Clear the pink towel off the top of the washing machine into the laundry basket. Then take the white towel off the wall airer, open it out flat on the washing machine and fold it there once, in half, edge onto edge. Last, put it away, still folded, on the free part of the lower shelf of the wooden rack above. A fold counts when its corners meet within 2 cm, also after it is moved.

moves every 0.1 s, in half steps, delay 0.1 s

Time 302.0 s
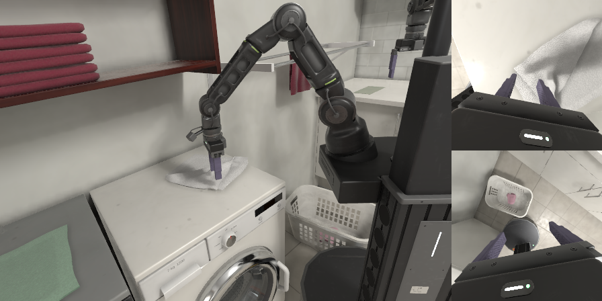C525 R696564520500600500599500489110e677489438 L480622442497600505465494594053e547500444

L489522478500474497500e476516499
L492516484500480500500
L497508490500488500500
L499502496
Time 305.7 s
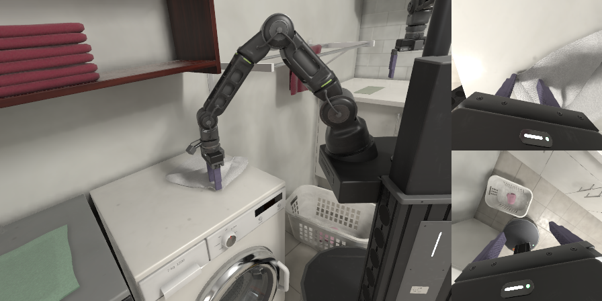C525 R696564520500600500599500489110e677489438 L478632441498600503458497591053e540505446

L496500511
L498500510498500501490
L499500511498500501490
L499502508500500500490
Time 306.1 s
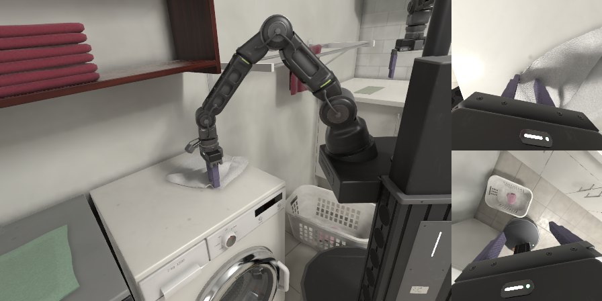C525 R696564520500600500599500489110e677489438 L477632443499600502458498591035e539505447

L499502506500500500490
L501500502500500500490
L502500499500500500490
L503502497500500500492
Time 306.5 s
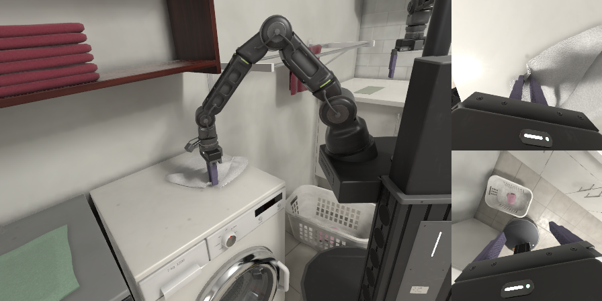C525 R696564520500600500599500489110e677489438 L476632445498600502458497591015e539505447

L503502497500500500494
hold
hold
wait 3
L501492502501500502500
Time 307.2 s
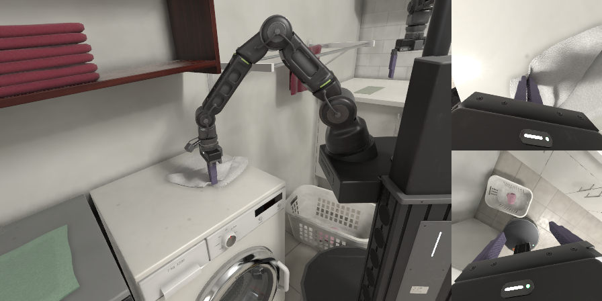C525 R696564520500600500599500489110e677489438 L476632445498600502458497591005e539505447

L499480508503500503500
L495462517506500508500
L492446528510502512500
L488432536513502515500
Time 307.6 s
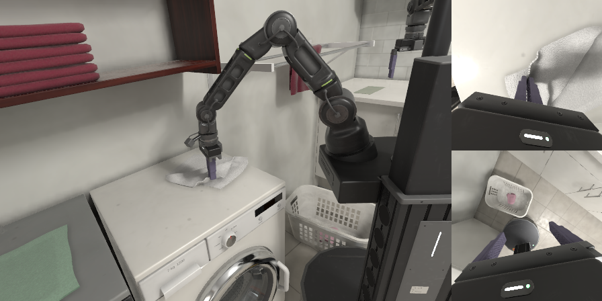C525 R696564520500600500599500489110e677489438 L475626448494600506459492591005e542503446

L483428542514500520500
L482430548515500524500
L481436552516498526500
L477446555517496527500
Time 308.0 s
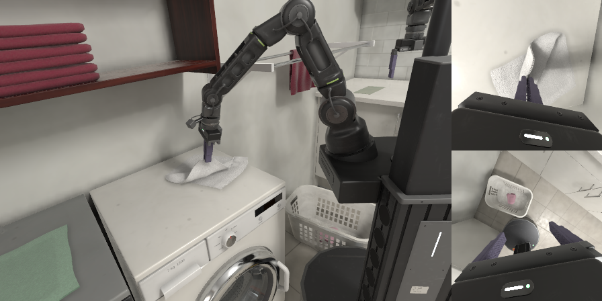C525 R696564520500600500599500489110e677489438 L471611458478596516462476589005e553496442

L476458559517494527500
L475470564517494527500
L474480566516492529500
L472494567511490530500
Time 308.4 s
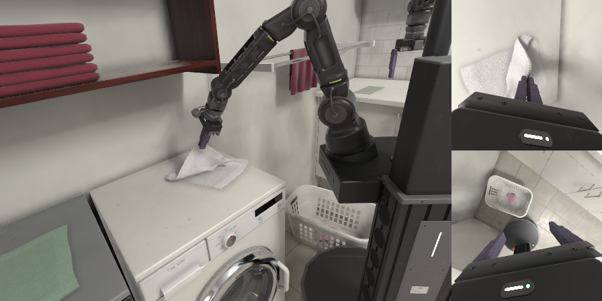C525 R696564520500600500599500489110e677489438 L465603472457586526465457583005e560493439

L472508567506490529500
L474524566502490524500
L476536566501492517500
L480548561e444532536
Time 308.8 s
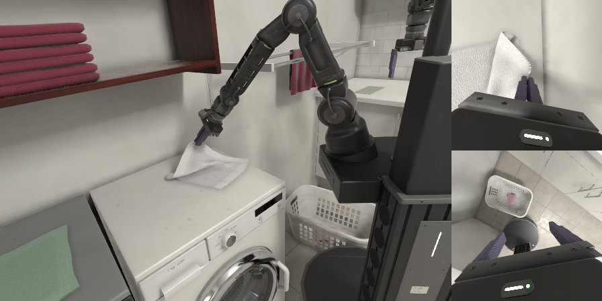C525 R696564520500600500599500489110e677489438 L459606486440575526468447579005e556494443

L482556556503502500500e440538528
L482560548506504498500
L487556547506506495500
L489548537505506496500
